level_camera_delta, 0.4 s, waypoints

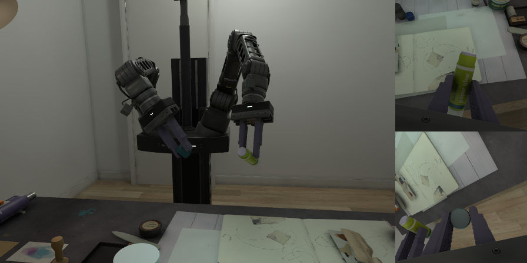R -44 203 761, 56 80 -20, -68 58 45, 29. L 135 208 732, -16 82 -55, -86 16 48, 28. Camera 378, 0 19 98, 100 2 0

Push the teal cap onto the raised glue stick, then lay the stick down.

R526493499506503484471 L499497513496530486472
